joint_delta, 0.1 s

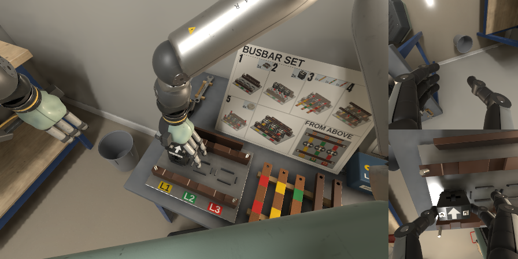R joints 118 8 -123 115 -50 18 -44, 403 -3 73, -8 3 -100, -53 -85 1, 55, tips 0 -36 144, 23 78 145, 0 37 146, -23 77 145. L joints 122 59 -111 133 -80 -3 22, 477 280 175, 33 4 -94, 72 63 28, 54, tips 0 37 145, 23 -35 147, 0 -35 147, -23 -35 147. Torso joints 726. Base. Head -9 56. Camera 125 -9 591, 55 -9 -83, -16 -99 0

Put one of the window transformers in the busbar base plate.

R511502508500491516506501t500500500i500500500m500501500r500501500 L500500500501500500501501t500500500i500500500m500500500r500500500 B500500500 E501500
